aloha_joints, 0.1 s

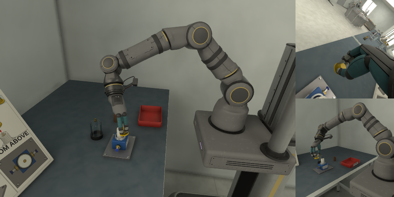R joints 5 38 20 81 31 74 -101, 463 187 987, -14 6 -99, -24 97 9, 11, tips 13 28 104, 19 50 105, 4 52 105. Torso joints 560. Base. Camera 362 699 1371, 5 -89 -46, -100 -8 5
[0.081, 0.658, 0.349, 1.407, 0.542, 1.300, -1.766, 0.13, 0.013, 0.028, 0.104, 0.019, 0.050, 0.105, 0.004, 0.052, 0.105, 0.560, 0.000, 0.000, 0.000]

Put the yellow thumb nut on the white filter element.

[0.074, 0.828, 0.362, 1.115, 0.301, 1.607, -2.124, 0.00, 0.015, 0.044, 0.098, 0.017, 0.039, 0.101, 0.004, 0.045, 0.102, 0.560, 0.000, 0.000, 0.000]
